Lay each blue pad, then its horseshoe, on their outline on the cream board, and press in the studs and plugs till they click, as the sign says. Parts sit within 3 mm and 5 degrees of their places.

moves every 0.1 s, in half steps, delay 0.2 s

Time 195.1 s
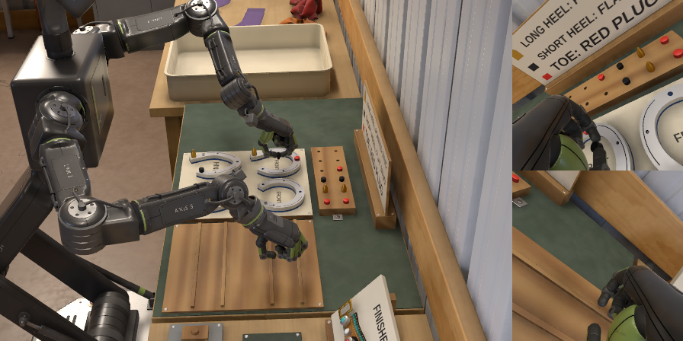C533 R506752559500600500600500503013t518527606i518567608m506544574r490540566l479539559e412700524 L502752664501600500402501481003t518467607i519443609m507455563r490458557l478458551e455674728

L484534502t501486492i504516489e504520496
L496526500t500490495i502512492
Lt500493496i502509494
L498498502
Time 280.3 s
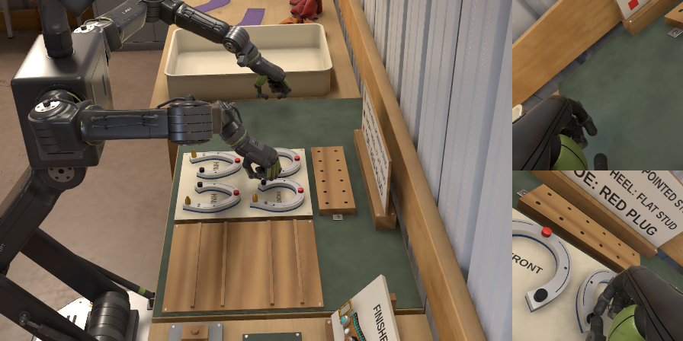C533 R495758645500600500599500489000t518538606i519552608m507544574r490540566l479539559e460677578 L503754752500600499400500497014t517473606i517433608m506457574r490460566l479461559e410684780

R500506498t500505500
R500514496t500502498i500496498m500500499r500500499l500501499
R500518496m500500497r500500497l500501498
R498524496t502511493i503488493
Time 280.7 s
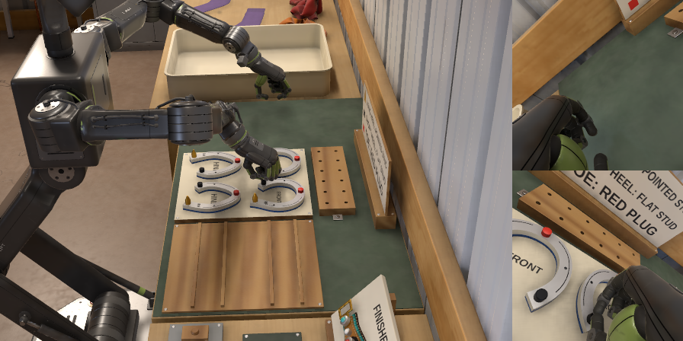C533 R495759645500600500599500489000t517541607i519552608m507544574r490540566l479539559e460678578 L503754752500600499400500497014t517473606i517433608m506457574r490460566l479461559e410684780

R496530498t504521486i505481486m500500497r500500497l501500497
R494534495t505526481i506477481m500500497r500500497l501501498
R494534495m500500497l501501498
R494530495m500500497r500500497l500500498
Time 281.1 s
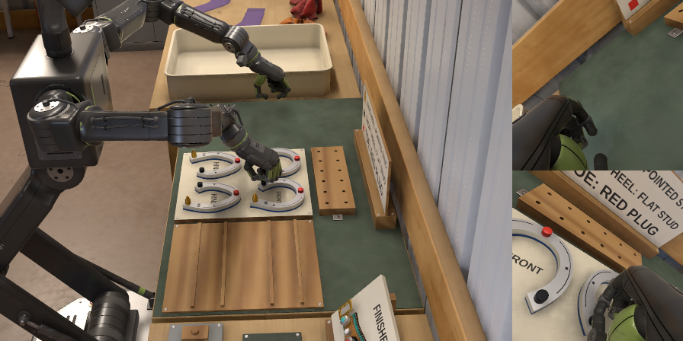C533 R496760645501600500599499489000t517540604i520551606m507544570r490540562l479540556e460679578 L502753752500600499400500497014t517473606i517433608m506457574r490460566l479461559e410684779

R494514495m500500497l500500498
R494496495t505525482m500500497r500501497l500500498e498488498
R496476496m500500497l500501498e496476498
R496458496t505525480r500501498l500501498e495472493
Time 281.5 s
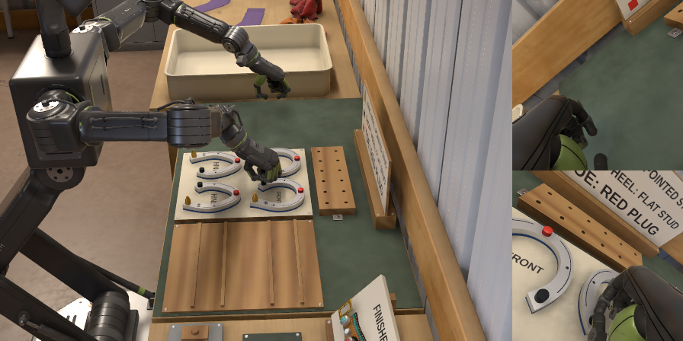C533 R495760645500600500599500489000t517541605i519551606m507544566r490540559l479540554e460678578 L503754752500600499400500497014t517473606i517433608m506457574r490460566l479461559e410685780

R494464497t505523482i505479482m500501498r500501498e496480496
Rt505522484i505481484r500501499
Rm500501500r500501500
hold
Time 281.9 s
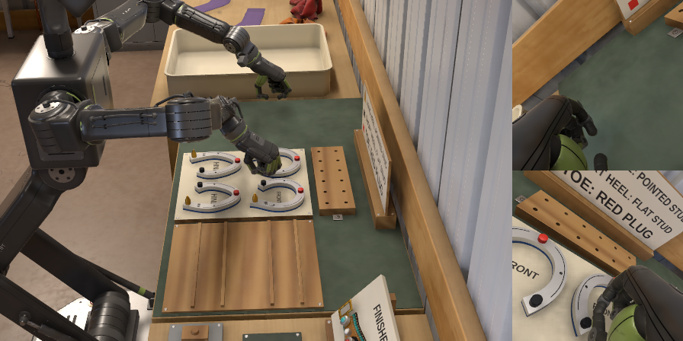C533 R495754645500600500599500489000t517541606i519550607m507544563r490541557l478541552e459674578 L503753752500600499400500497014t517473606i517433608m506457574r490460566l479461559e410684780

hold
Rt505522483i505480483
Rt504520485i504482485m500500498r499501498l500501499
Rt504517488i504485488m500501497l500501498
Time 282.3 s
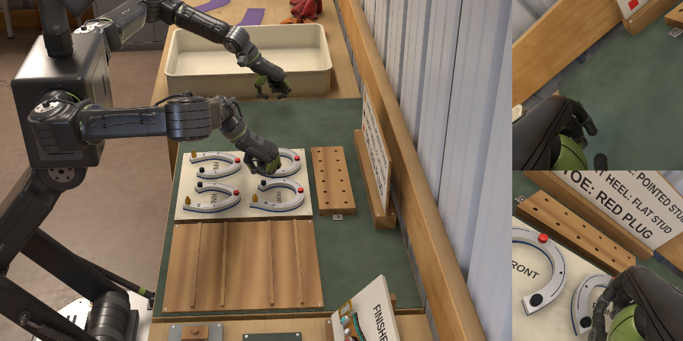C533 R495754645500600500599500489000t517541606i519550607m507545564r490542557l478541551e459674578 L503754752500600499400500497014t517473606i517433608m506457574r490460566l479461559e410684780

Rt503513490i503488491r500501498
R498490496t502510492i502491493m500500499
R499468492t501500497i501502497m500500502r500499502l501499502
R500446482t498484501i498520501m500496507r500498507l501497507
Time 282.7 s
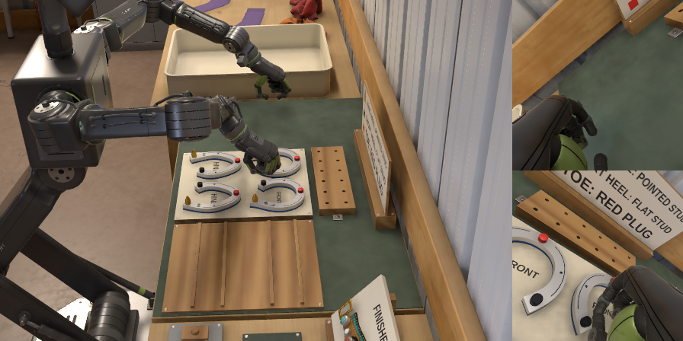C533 R495754645500600500599500489000t517541606i519550607m507546561r490543555l478542550e459674577 L503754752500600499400500497014t517473606i517433608m506457574r490460566l479461559e410684780

R500436458500496500500t498476501i497529502m499499509r500498510l501498506
R501440432500494500500t499477502l500499504e465464428
R501456410502492500500i498511500m500500506r500499504l500500502e454474411
R500476396500492500500m500500505r500500502l500500502e447490404
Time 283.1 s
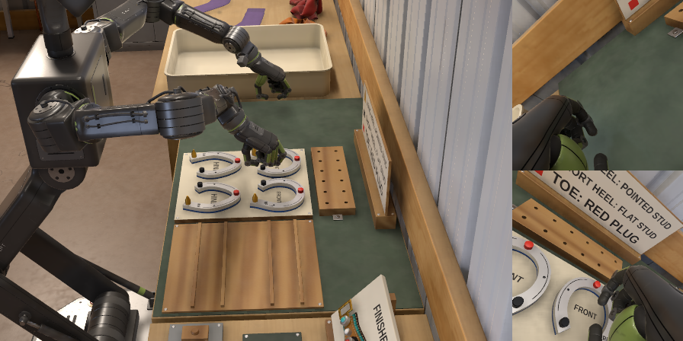C533 R496741636500600500600500491025t515520607i517576608m506544569r490541564l478540556e454667567 L503754752500600499400500497014t517473606i517433608m506457574r490460566l479461559e410685780

R501490390500492500500t500499500e441506404
R501498390500492500500i500499500r500500501l500500502e435512407
R503498392500492500500e432514417
R502500398498492500500t500501500e433520427
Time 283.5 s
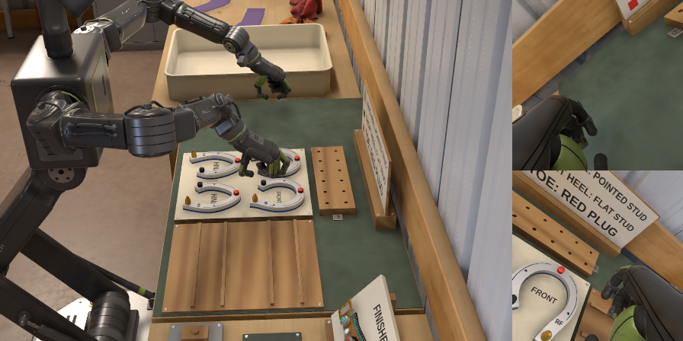C533 R496738613500600500600500497031t516516607i516579608m506544574r490540566l478540558e441667546 L503753752500600499400500497014t517473606i517433608m506457574r490460566l479461559e410684780

R500502420500494500500l501499501e447520449
R499506446500496500500i500499500e463514466
R499502472e483506486
R499500492e496500498
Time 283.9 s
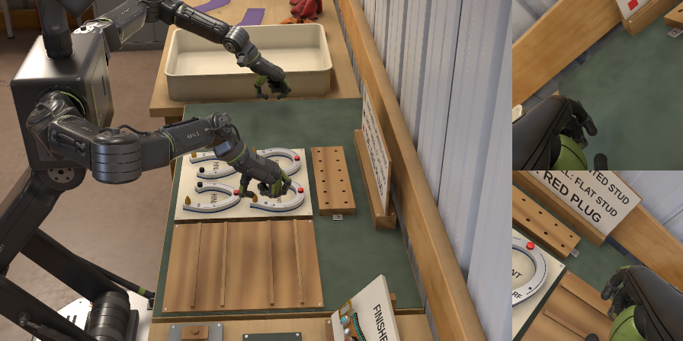C533 R496739596500600501600500502029t516516607i516578608m506544574r490540566l479539560e428671534 L502753752500600499400500497014t517473606i517433608m506457574r490460566l479461559e410684780

hold
hold
hold
Ri500500499
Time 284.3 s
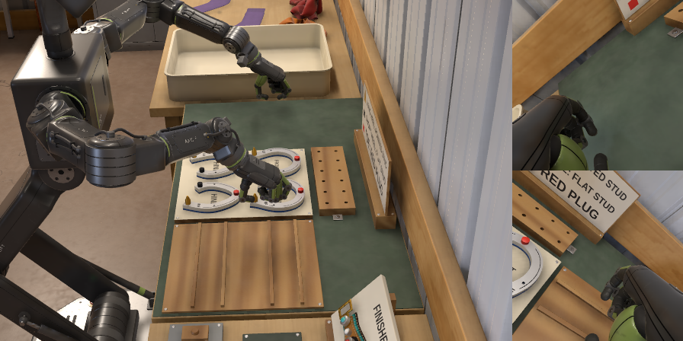C533 R497740595500600500600500503029t516517607i516577608m506544574r490540566l479539560e428671533 L503754752500600499400500497014t517473606i517433608m506457574r490460566l479461559e410685780

hold
hold
hold
hold
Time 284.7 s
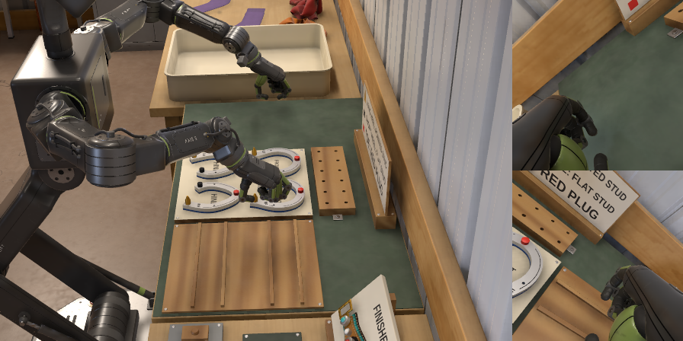C533 R496739595500600500600500502029t516517607i516577607m506544574r490540566l479539560e428671533 L503754752500600499400500497014t517473606i517433608m506457574r490460566l479461559e410685780

hold
hold
hold
hold
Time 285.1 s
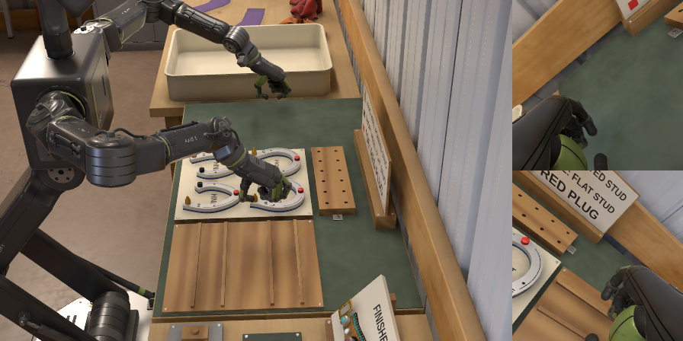C533 R497739595500600500600500502029t516517607i516577607m506544574r490540566l479539560e428671533 L503754752500600499400500497014t517473606i517433608m506457574r490460566l479461559e410685780

done
